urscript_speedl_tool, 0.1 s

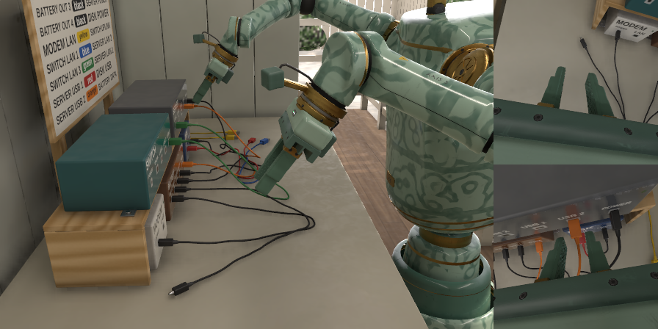R -141 316 1241, -58 82 -1, -1 1 100, 28. L 20 283 618, -58 82 0, -1 0 100, 30. Base. Camera 1324, -1 39 92, 100 2 0

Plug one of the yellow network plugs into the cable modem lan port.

speedl(in_tool([-0.099, 0.002, -0.180, 0.11, 0.02, -0.15]), a=5) # right
rq_move(191) # right
speedl(in_tool([0.000, 0.000, 0.000, 0.00, 0.00, 0.00]), a=5) # left
rq_move(186) # left
set_base([0.000, 0.000, 0.00])
